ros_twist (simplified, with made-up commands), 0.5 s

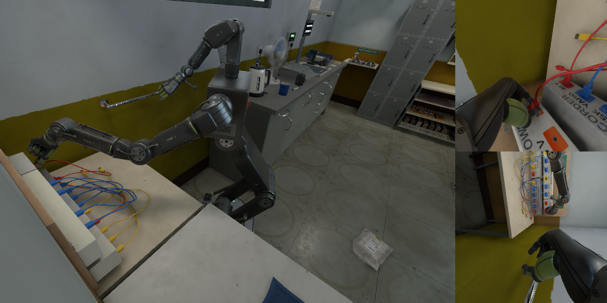R 445 -220 247, 68 -7 -73, 9 100 -1, 13, tips 15 27 125, 15 67 125, 6 44 74, -10 40 66, -22 39 59. L 730 384 166, 38 64 -67, -74 64 19, 0, tips 22 -37 123, 16 -60 125, 7 -45 63, -10 -43 56, -22 -42 51. Base. Camera -68 911 763, 6 -80 -59, -99 -14 9

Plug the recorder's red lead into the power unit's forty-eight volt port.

right_twist: {linear: {x: 0.001, y: 0.001, z: 0.000}, angular: {x: 0.00, y: 0.00, z: 0.00}}
right_gripper: {position: 0.013}
right_thumb: {thumb_x: 0.000, thumb_y: 0.000, thumb_z: 0.000}
right_index: {index_x: 0.000, index_y: 0.000, index_z: 0.000}
right_middle: {middle_x: 0.000, middle_y: 0.000, middle_z: 0.000}
right_ring: {ring_x: 0.000, ring_y: 0.000, ring_z: 0.000}
right_little: {little_x: 0.000, little_y: 0.000, little_z: 0.000}
left_twist: {linear: {x: -0.005, y: -0.015, z: -0.002}, angular: {x: -0.18, y: -0.30, z: 0.30}}
left_gripper: {position: 0.000}
left_thumb: {thumb_x: -0.003, thumb_y: -0.001, thumb_z: 0.002}
left_index: {index_x: 0.001, index_y: 0.002, index_z: -0.002}
left_middle: {middle_x: 0.000, middle_y: 0.000, middle_z: 0.000}
left_ring: {ring_x: 0.000, ring_y: 0.000, ring_z: 0.000}
left_little: {little_x: 0.000, little_y: 0.000, little_z: 0.000}
cmd_vel: {linear: {x: 0.000, y: 0.000}, angular: {z: 0.002}}
